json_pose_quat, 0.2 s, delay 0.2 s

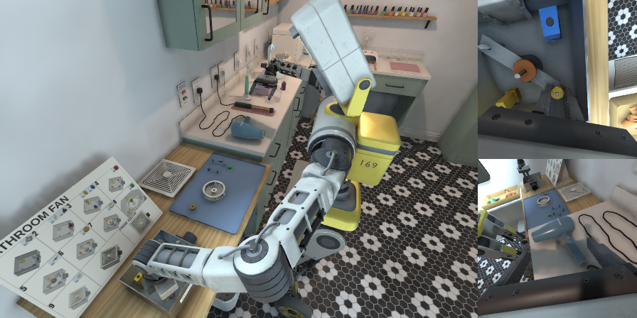R 442 -465 240, 14 81 -57, 98 -17 0, 110. L 391 530 53, 0 0 -100, -89 45 0, 24. Base. Camera 101 685 773, 29 -71 -64, -93 -38 0
{"right": {"position": [0.442, -0.465, 0.240], "rotation": [0.297, -0.680, -0.570, -0.354], "gripper": 0.110}, "left": {"position": [0.391, 0.530, 0.053], "rotation": [0.000, 0.522, -0.853, 0.002], "gripper": 0.024}, "base": [0.000, 0.000, 0.000]}

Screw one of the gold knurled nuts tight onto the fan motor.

{"right": {"position": [0.442, -0.464, 0.241]}, "left": {"position": [0.391, 0.532, 0.050], "rotation": [-0.002, 0.144, -0.990, 0.001], "gripper": 0.000}}
